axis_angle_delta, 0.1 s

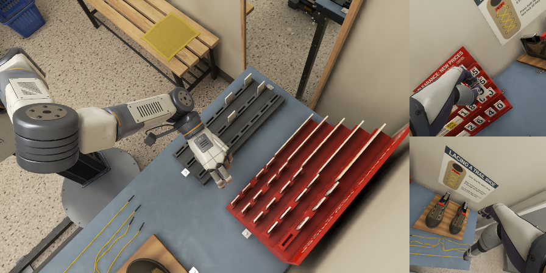R 497 6 507, 0 0 -100, 100 0 0, 96, tips 15 -12 123, 21 106 124, 4 106 125, -13 107 122, -28 104 102. L 513 494 199, 42 1 -91, -91 -4 -42, 0, tips 19 -60 114, 23 -72 127, 3 -68 128, -9 -33 67, -20 -33 62. Base. Camera 713 439 990, -37 10 -92, 55 82 -13

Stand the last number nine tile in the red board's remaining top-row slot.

right position: 0.0 0.0 0.0
left position: 4.8 1.0 2.1; rotation: 0.70 -0.56 0.44 0.3; thumb: 0.0 -0.4 -0.3; index: 0.0 0.3 0.0; middle: 0.0 0.3 -0.1; ring: 0.0 0.0 0.0; little: 0.1 -0.1 0.0
base: 0.0 0.0 0.0
